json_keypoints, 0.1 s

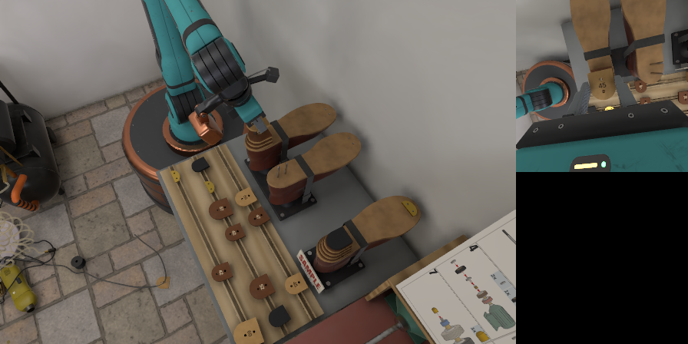R 541 -17 1018, 6 35 -93, 99 -16 0, 45. Camera 982 -348 1707, -40 31 -86, 61 79 0
{"arm": {"points": [534.1, -58.9, 1129.9, 509.4, -11.6, 1017.7, 573.1, -21.8, 1017.9]}}

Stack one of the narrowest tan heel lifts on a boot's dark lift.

{"arm": {"points": [532.1, -52.5, 1109.1, 508.9, -5.0, 997.0, 570.0, -15.5, 997.0]}}
